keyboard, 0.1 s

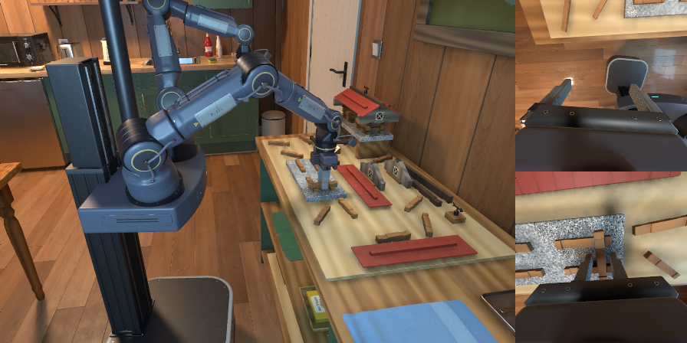R 214 554 1029, 0 100 0, 15 0 -99, 32. L -50 326 1338, 0 100 0, 2 0 -100, 110. Base. Camera 610, -1 44 90, 100 1 0

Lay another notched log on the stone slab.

R> a1 r7 s5 q2
